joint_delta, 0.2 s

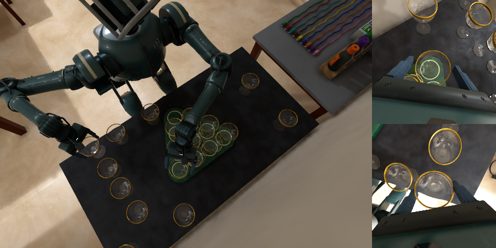R joints 91 117 -75 136 -76 88 -9, 253 -406 159, 22 12 -97, 48 -87 0, 87. L joints 96 1 -98 71 -95 52 24, 557 -154 130, 36 -45 -82, -77 -63 1, 99. Torso joints 257. Base. Camera 665 -207 1044, -26 21 -94, 61 79 1

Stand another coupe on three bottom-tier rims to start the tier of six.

R549441575486560597571495 L524530509526508519515500 T504 B500500500
